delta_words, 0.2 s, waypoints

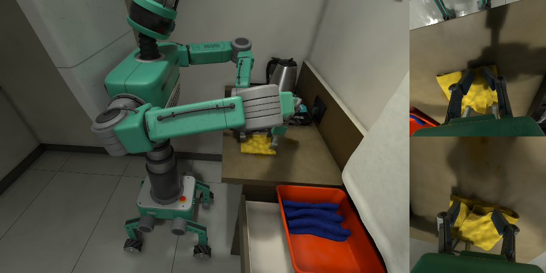R 295 609 689, -7 99 14, -9 13 -99, 66. L 174 611 720, 14 99 -1, 9 0 100, 21. Base. Camera 1400, 0 64 77, 100 1 0

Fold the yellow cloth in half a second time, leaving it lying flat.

R left 1 down 2 near 5 tipaway 4 close 15 L down 2 away 1 tipaway 0 open 1 B500500500
